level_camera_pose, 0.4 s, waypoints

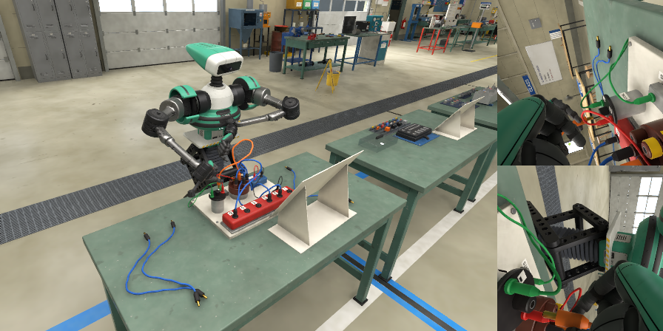R -106 733 1192, 60 64 48, -63 1 78, 2, tips 14 35 125, 16 58 125, 7 45 63, -10 43 56, -22 42 51. L -65 727 1384, 47 46 -75, 83 5 55, 15, tips 15 -26 125, 15 -67 125, 7 -44 74, -10 -41 66, -22 -39 60. Base. Camera 917, 2 48 88, 100 -4 0
R473683548560564548437501578002t500500500i500500500m500500500r500500500l500500500 L484682596547546425583505555015t500500500i500500500m500500500r500500500l500500500 B500500500

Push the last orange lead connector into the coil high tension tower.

R473685548560564548437501578001t503517495i502485494m500499501r501499500 L484682596547546425583504555015r500500499l500500499 B500499500
